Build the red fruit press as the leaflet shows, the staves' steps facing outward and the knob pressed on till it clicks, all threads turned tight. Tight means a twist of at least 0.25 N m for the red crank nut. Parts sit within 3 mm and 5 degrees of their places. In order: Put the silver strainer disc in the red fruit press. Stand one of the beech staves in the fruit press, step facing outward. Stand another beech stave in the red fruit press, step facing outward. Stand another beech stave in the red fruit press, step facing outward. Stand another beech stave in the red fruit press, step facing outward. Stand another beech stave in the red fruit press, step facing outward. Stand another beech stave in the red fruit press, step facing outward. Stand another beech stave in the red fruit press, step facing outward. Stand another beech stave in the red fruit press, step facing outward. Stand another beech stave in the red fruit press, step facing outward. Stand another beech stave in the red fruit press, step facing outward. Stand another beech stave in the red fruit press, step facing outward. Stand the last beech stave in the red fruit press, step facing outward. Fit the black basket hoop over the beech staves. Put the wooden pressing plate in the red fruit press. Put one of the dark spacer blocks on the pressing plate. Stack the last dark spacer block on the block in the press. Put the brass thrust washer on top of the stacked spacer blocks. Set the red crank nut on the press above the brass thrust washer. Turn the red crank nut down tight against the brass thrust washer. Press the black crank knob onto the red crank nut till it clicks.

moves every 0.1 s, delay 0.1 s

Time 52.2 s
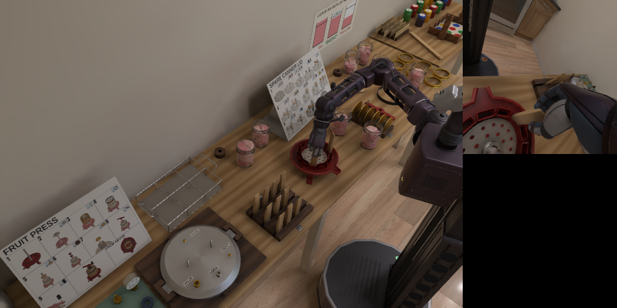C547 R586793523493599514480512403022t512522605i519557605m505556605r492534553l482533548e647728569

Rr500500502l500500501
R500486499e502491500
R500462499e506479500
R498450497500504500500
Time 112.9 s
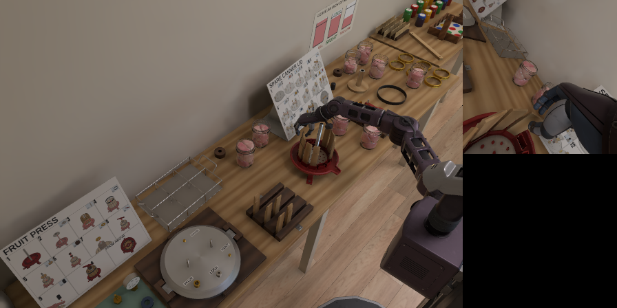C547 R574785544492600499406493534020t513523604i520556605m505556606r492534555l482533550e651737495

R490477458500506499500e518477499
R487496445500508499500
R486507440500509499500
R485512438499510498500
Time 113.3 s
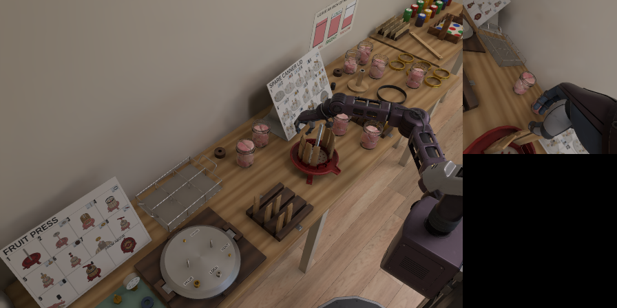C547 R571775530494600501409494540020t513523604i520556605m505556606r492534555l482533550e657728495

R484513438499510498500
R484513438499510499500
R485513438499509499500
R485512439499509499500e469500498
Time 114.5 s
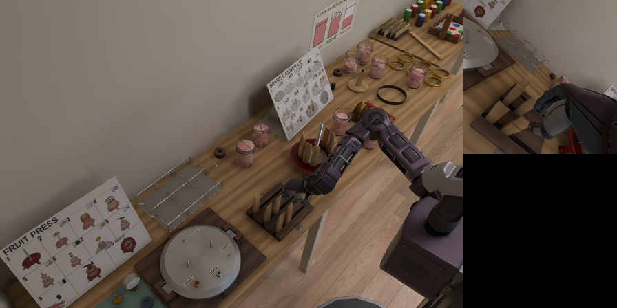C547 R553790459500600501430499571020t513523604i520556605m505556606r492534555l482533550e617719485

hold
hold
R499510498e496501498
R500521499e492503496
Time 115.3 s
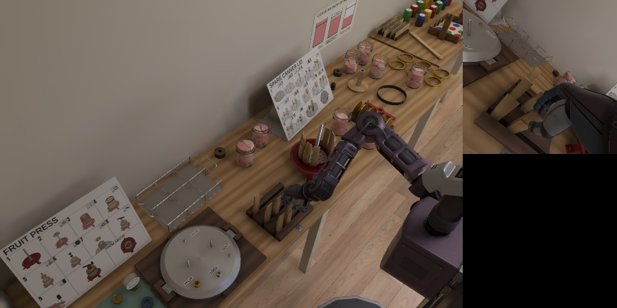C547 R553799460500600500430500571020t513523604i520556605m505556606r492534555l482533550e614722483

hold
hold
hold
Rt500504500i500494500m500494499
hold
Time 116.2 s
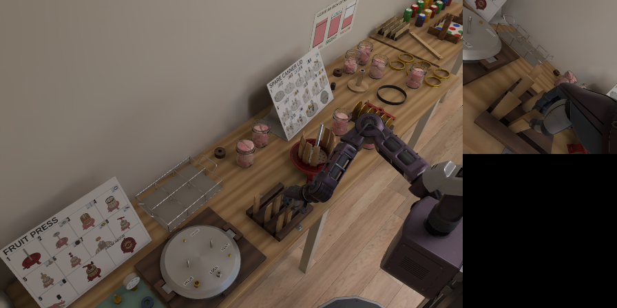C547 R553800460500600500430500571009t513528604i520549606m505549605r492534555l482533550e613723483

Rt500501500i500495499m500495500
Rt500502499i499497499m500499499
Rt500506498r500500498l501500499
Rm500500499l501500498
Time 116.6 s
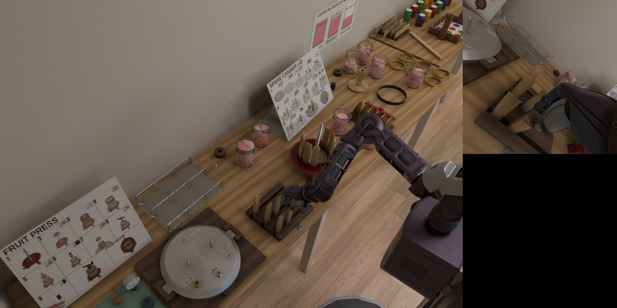C547 R553800460500600500430500571004t513527605i520544606m505545606r492534555l482533550e613723483

R501486500i500497499m500498499r500500497
R502461501t501505499m500497499e512472501
R510448512e526463505
R522452528i499496499r500501499l500501499
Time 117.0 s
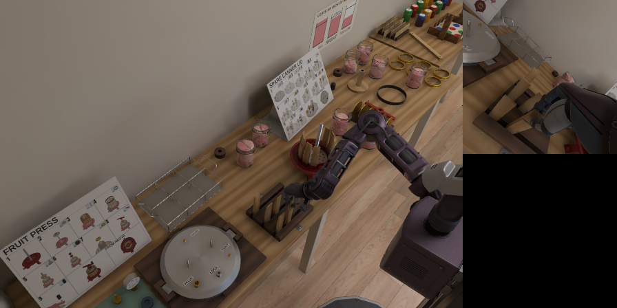C547 R553794460500600500430500571004t512529604i521545606m505546605r492534552l483533548e615719484

R532465542
R536473549
R536476549e564494512
R536476549e562495506
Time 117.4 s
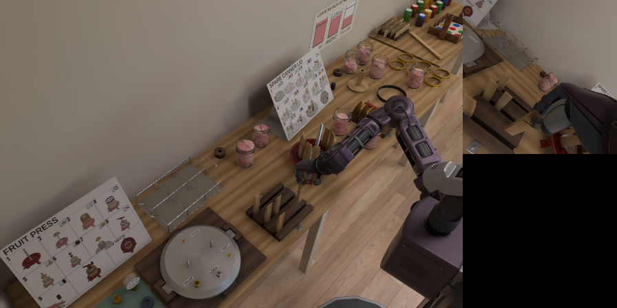C547 R563779473499600500430500571004t513529605i521544606m505546605r492534552l482534547e637710490

R536476548e561502503
R537476549e558514502
R537476550e552518499
R537476551
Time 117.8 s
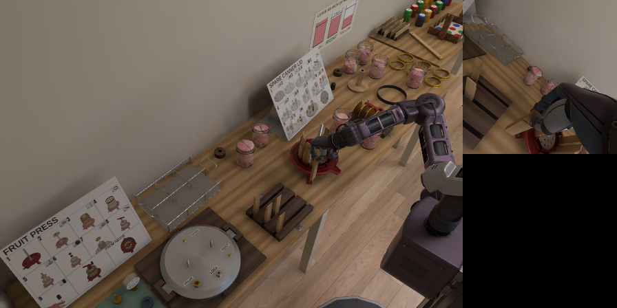C547 R578769493499600500430500571004t513529605i521544606m505546605r492535552l482534547e662711492

R536476549
R535476549
R531491543
R523518531
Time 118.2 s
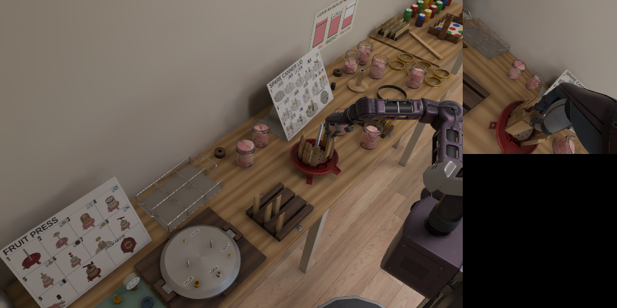C547 R595758517499600500430500571004t513529605i521544606m505546605r492535552l482534547e679717489

R513537518
R505542510
R500540506
R499535504
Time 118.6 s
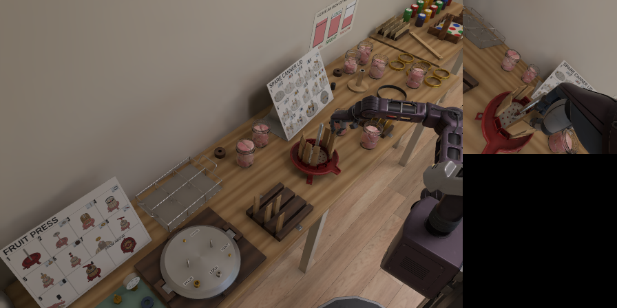C547 R602769527500600500430500571004t513529605i521544606m505546605r492535552l482534547e683723489

R499526502
R499512500500500500500
Rt502506498r500500499l500500499
R500499499
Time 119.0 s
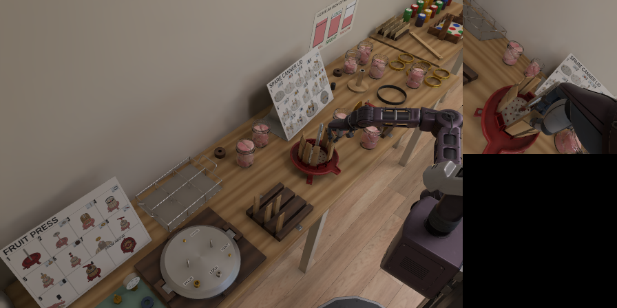C547 R602780528500600500430500571004t513529605i521544606m505546605r492535552l482534547e681726490

hold
R500500499
R498502499500503500500
R497504499500505500500
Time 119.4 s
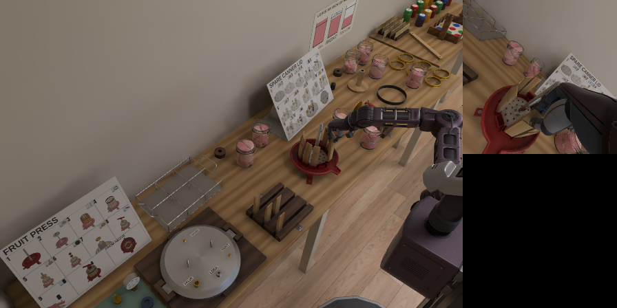C547 R602780528500600500430500571004t513529604i521544606m505546605r492534551l482534546e682726490

R498506499500504500500
R499506499
R500506499
R500507499
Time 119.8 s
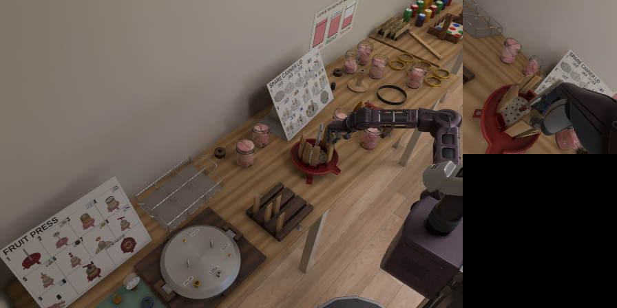C547 R601783528500600500433500575004t513529604i521544606m505546605r492534551l482534546e680726490

R501508498501501501500
R502509498
R503510498501500502500
R502509498501499502500
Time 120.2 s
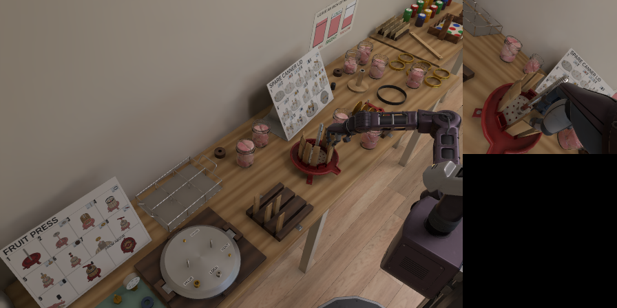C547 R602786528499600501434499575004t513529604i521544606m505546605r492534551l482534546e681727490

R501505498
R500502498
hold
hold
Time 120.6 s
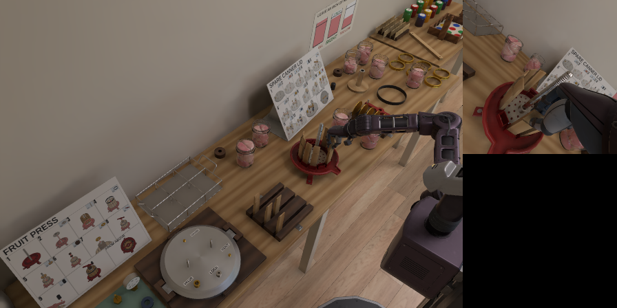C547 R602789528497600501433497575004t513529604i521544606m505546605r492534551l482534546e682729490

hold
hold
hold
R500500500
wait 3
Rt501503499i499498499m500499499
Rt500501500i500499500m500499500
Rt500498500i500502500m500502500
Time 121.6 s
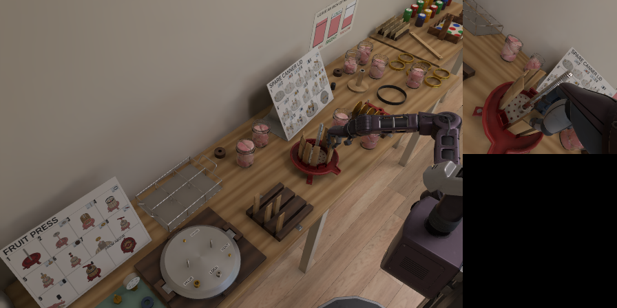C547 R602789528497600501433497575004t513528604i520544606m505546605r492534551l482534546e682729490

Rt500496500i500504500m500505500
Rt500492500i500514500m500510500r500500501l500500501
Rt500492500i500515499r500500502
Rt500498500i500509498m500505500r500499503l500500501
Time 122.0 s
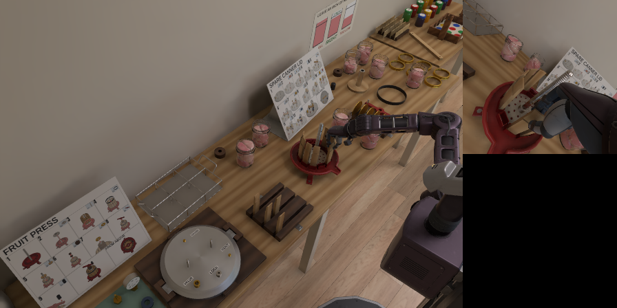C547 R602789528497600501433497575017t513522604i520552607m505553605r492534551l482534546e682729490

Rt500502500i500502499l500500501
Ri500499500r500500502l500500501
Rl500500501
R498486497i500499500r500500502l501499503
R496461495
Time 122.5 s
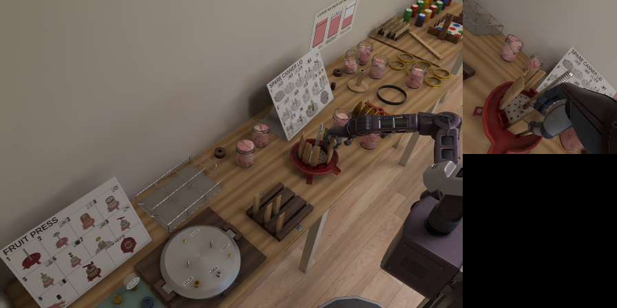C547 R602789528497600501433497575021t513523604i520556606m505556605r492534554l482534548e682729490

R486456485l500500501
R470477469
R456499457500499499500
R452510453e456489510
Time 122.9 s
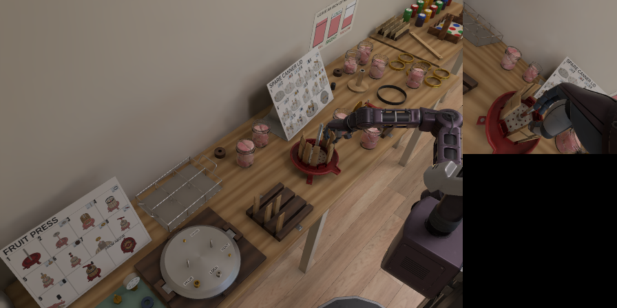C547 R596776522497600502434497575020t513523604i520556606m505556605r492534556l482533550e679725491

R452512452499499499500e451490508
R453513452e446492505
R453513452500499500500
R453512452500498500500
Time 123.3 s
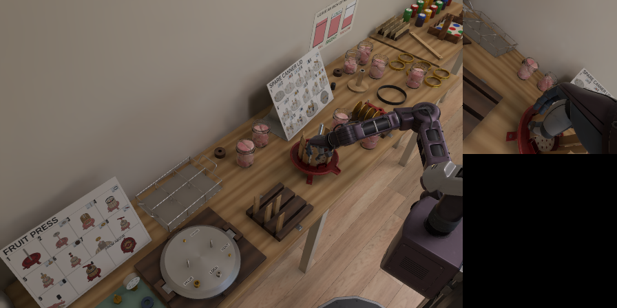C547 R577781503499600501433499574020t513523604i520556606m505556605r492534556l482533550e659721494

R453512452
R454512453499499499500e439502488
R454512452499499499500e438503482
R454512453e443506479
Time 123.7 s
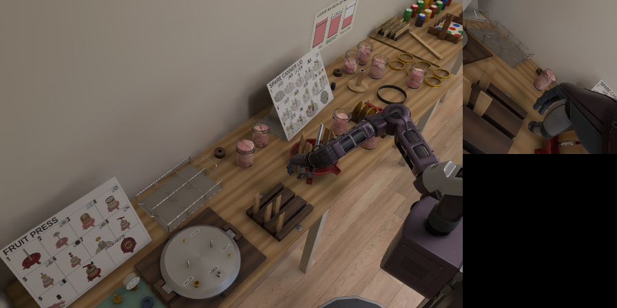C547 R557786484500600500431499573020t513523604i520556606m505556605r492534556l482533550e634722492

R463510461500499500500e456508481
R481504480e478504489
R496500494
hold
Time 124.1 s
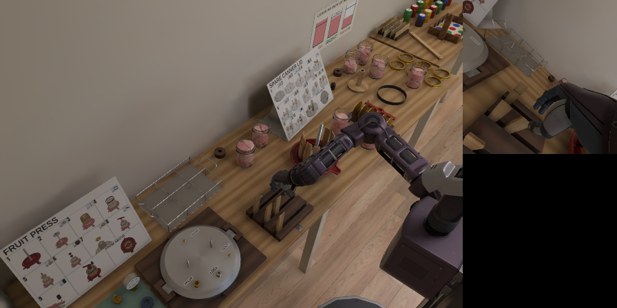C547 R543790470501600500431501572020t513523604i520556606m505556605r492534556l482533550e616724485

hold
hold
hold
R500510499
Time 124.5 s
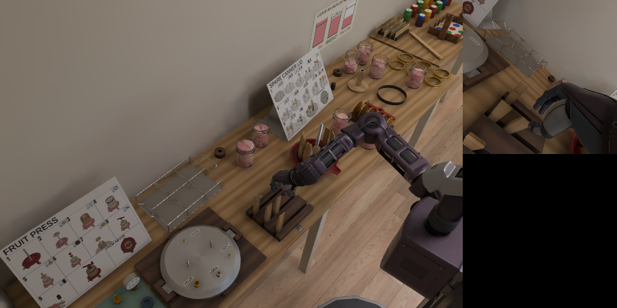C547 R543790470500600500431500572020t513523604i520556606m505556605r492534556l482533550e616724485

R500521499
R500525498
R500521498
R500513498
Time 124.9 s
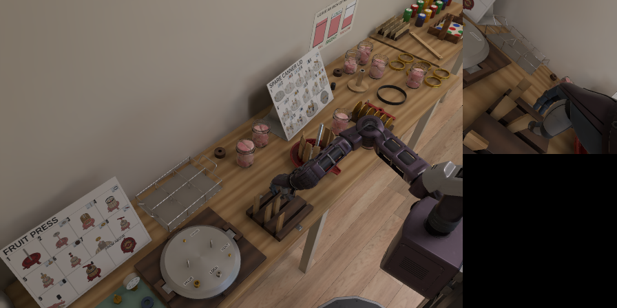C547 R543797470500600500431500572020t513523604i520556606m505556605r492534556l482533550e615728485

hold
hold
hold
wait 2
R500498498
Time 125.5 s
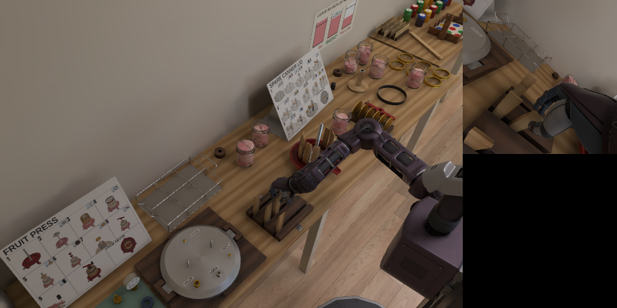C547 R543800470500600500430500572020t513523604i520556606m505556605r492534556l482533550e614731485

hold
hold
hold
Rt500505500i500494500m500495500
hold
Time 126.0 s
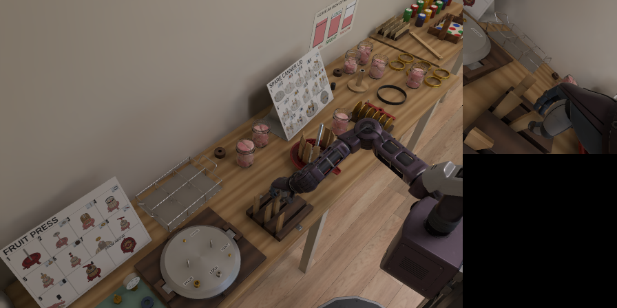C547 R543800470500600500431500572020t513523604i520556606m505556605r492534556l482533550e614731485

Rt500505500i500494500m500495500
Rt500504500i500494500m500495500
Rt500504500i500494500m500495500
Rt500504500i499493500m500495500
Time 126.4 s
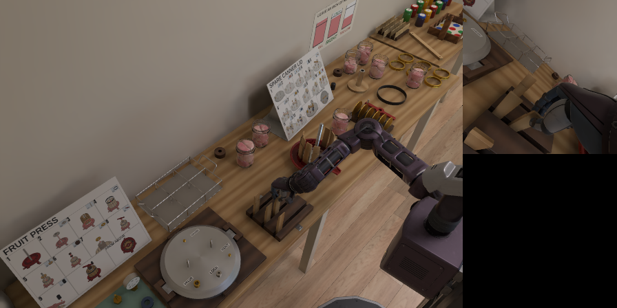C547 R543800470500600500430500572006t513529605i521548606m505549605r492534556l482533550e614731485

Rt499500500i499497499m500495500
Rt500503499i499497499m500499499
Rt500507498i499497499m500499499r500500498l500500499
Rt501508498l500500498
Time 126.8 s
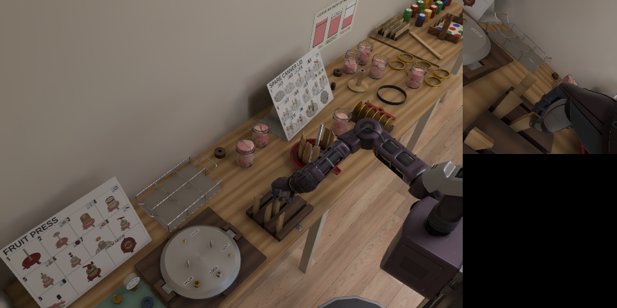C547 R543800470500600500430500572004t513528605i520545606m505546606r492534556l482533549e614730485

R501486499i499496499m500498499r500500497e503489501
R501462499l501500498e506474501
R503444504e512465502
R507442514r500501498e520468505
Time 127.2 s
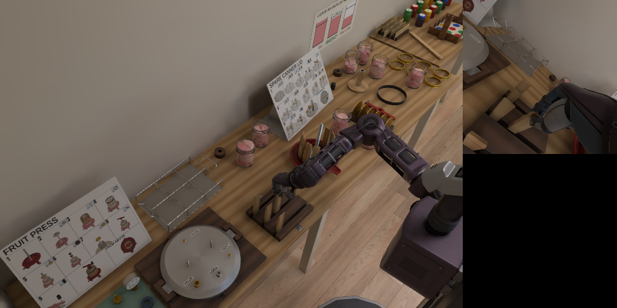C547 R543793470500600500431500572004t513530605i520545606m506547605r492534553l482533547e615726485

R512450529e531475510
R518464543e538484513
R522475551e540491513
R523479554e539495511
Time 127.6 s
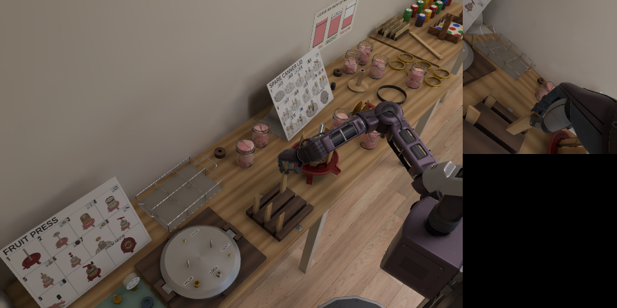C547 R548773481500600500430500572004t513530605i520545606m506547606r492534551l483533547e627715488

R523479555
R523478555
R523479554
R523479555
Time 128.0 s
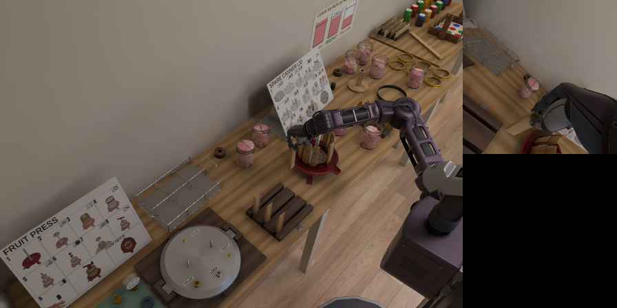C547 R559764506500600500430500572004t513530605i520545606m506547606r492534551l483533547e641714492

R523479554501499500500e518500502
R523479554e513499501
R524479554e506500501
R523479553e500501500
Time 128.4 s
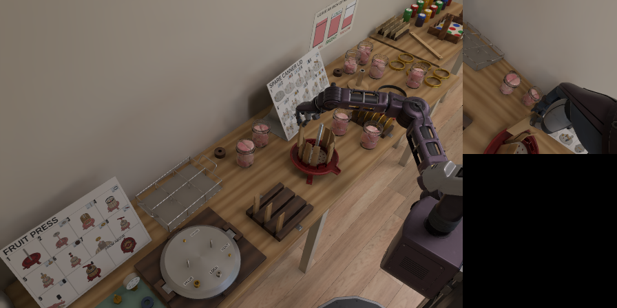C547 R568756529500600500430500571004t513530605i520545606m506547606r492534551l483533547e649715493

R523485553e494503500
R521496551e488507500
R516518538
R508541519
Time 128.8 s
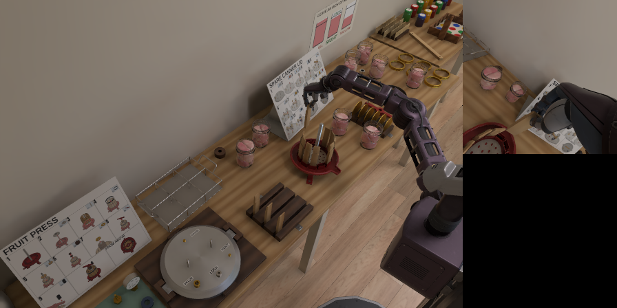C547 R577752551500600499430500571004t513530605i520545606m506547606r492534551l483533547e647716493

R502552504
R500549497
R499541494
R499535494
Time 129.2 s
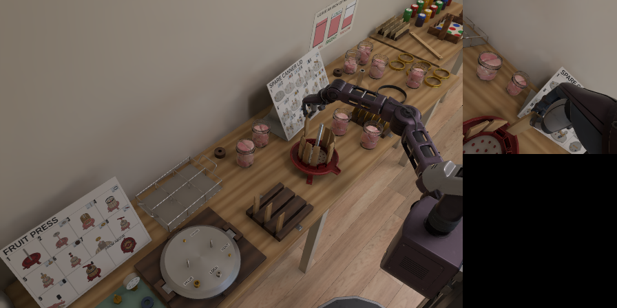C547 R578772553500600500430500571004t513530605i520545606m506547606r492534551l483533547e647725495

R499525495e502508500
R500512497
hold
hold
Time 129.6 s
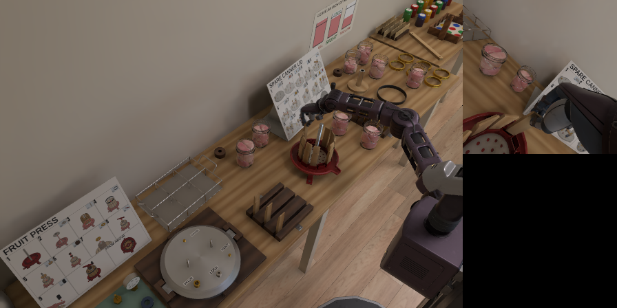C547 R578780552500600500430500571004t513530605i520545606m506547606r492534551l483533547e648729495

R498502498500503500500
R496505497500506500500
R497504497
hold
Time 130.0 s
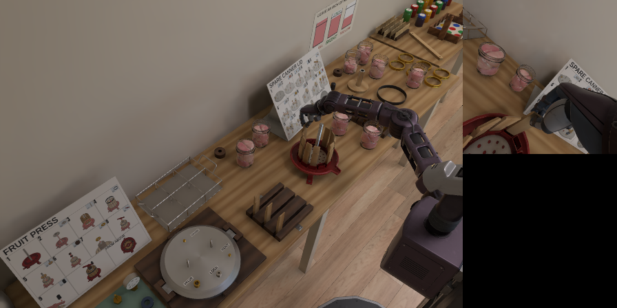C547 R577782552500600500433500575004t513530605i520545606m506547606r492534551l483533547e647729495

R500499498
hold
hold
R500500498500501500500
hold
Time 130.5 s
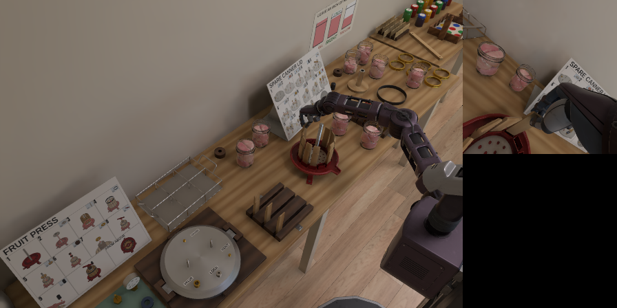C547 R577782552500600500434500575004t513530605i520545606m506547606r492534551l483533547e647729495

R501501499
R501502499
R500504499
R500506498
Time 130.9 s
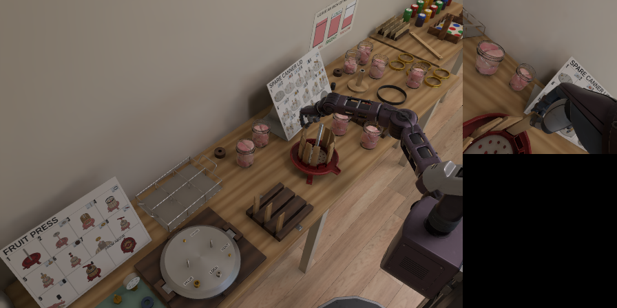C547 R577783552500600500434500575004t513530605i520545606m506547606r492534551l483533547e647730495

R501508498501500502500
R503509498501500503500
R505509497501500503500
R504508497501500503500
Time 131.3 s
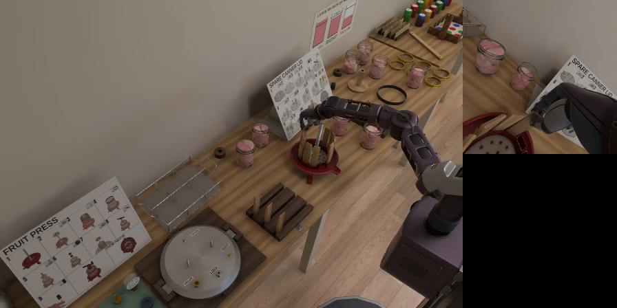C547 R578786552498600501434498575004t513530605i520545606m506547606r492534551l483533547e648731495

R502505497
hold
hold
hold
R501500499t501505499i500497499
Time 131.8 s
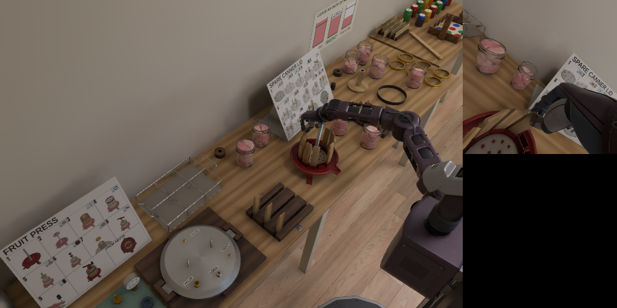C547 R579789551496600501434496575003t513530605i520545606m506547605r492534551l483533547e650732495

Rt500502500i500499500m500499500
Rt500499500i500501500m500501500
Rt500497500i500503500m500503500
Rt500495500i500507501m500505500
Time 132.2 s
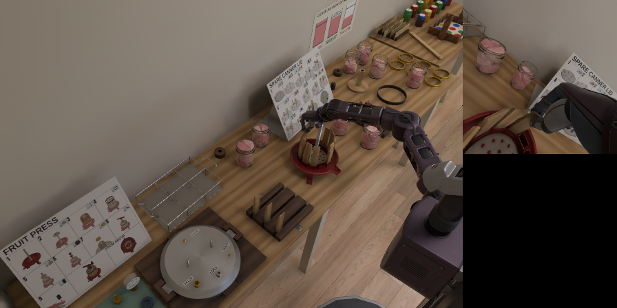C547 R579789551496600501434496575005t512528605i520545606m506547606r492534551l483533547e650732495

Rt500492499i500516500m500508500r500500502l500500501
Rt500495500i500513499
Rt500499500i500506498l500500503
Rt500501500i500500499r499500502l500500501
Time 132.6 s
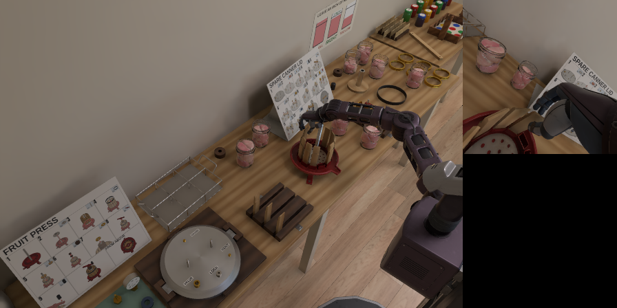C547 R579789551496600501434496575022t512521605i520557606m506555605r492534553l482533548e650733495

Rl500500502
hold
Rr500500501
R499494498
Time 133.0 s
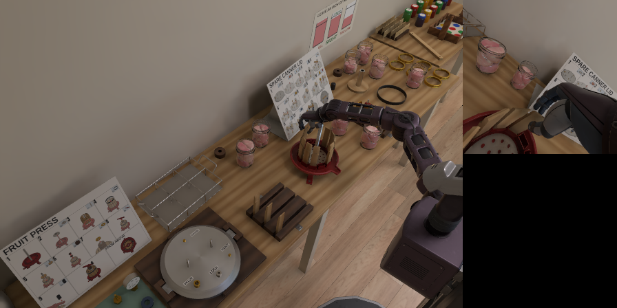C547 R579789551496600501434496575020t512523605i520556606m506556606r491534554l482533550e650733495

R498473496
R494454490e503477499
R483463473
R470487455500499499500
